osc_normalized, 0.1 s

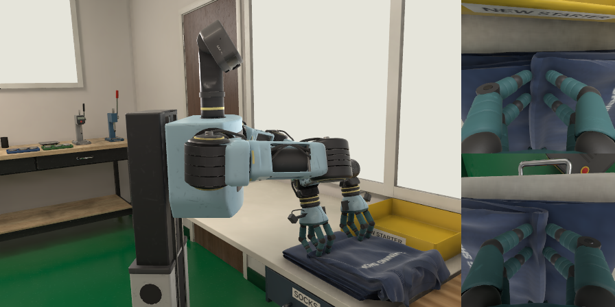R 344 114 60, 16 -20 -97, -60 75 -26, 15, tips 18 -14 132, 19 17 132, -19 14 132, -19 -16 132. L 492 229 60, 16 -20 -97, 60 -76 26, 16, tips 19 17 131, 19 -15 131, -19 -17 131, -19 16 131. Base. Camera 176 -928 532, -8 98 -16, 100 8 -3

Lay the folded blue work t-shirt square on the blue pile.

[0.003, -0.005, 0.000, 0.000, 0.000, 0.000, 0.96, 0.000, 0.007, 0.000, 0.000, 0.000, 0.000, 0.000, -0.011, -0.002, 0.000, 0.007, -0.003, 0.005, -0.006, 0.002, 0.000, 0.000, 0.000, 1.00, 0.000, -0.010, 0.004, 0.000, 0.000, 0.000, 0.000, 0.008, 0.002, 0.000, -0.007, 0.003, 0.000, 0.000, 0.000]
